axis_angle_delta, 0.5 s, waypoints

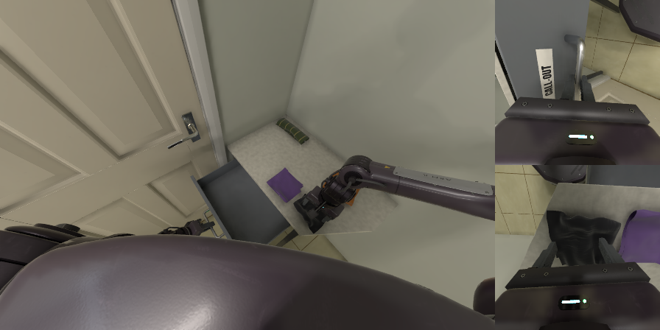R 363 -225 833, 0 0 -100, 62 79 0, 82. L 274 208 682, 52 -52 -68, -48 48 -73, 12. Base. Head 9 57. Camera 122 10 1487, 53 8 -84, 15 -99 0

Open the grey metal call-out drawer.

right position: 1.2 1.6 4.3; gripper: 6.2
left position: 0.0 0.0 0.0; rotation: 0.94 0.00 -0.33 0.1; gripper: 0.0
base: 0.0 0.0 0.0
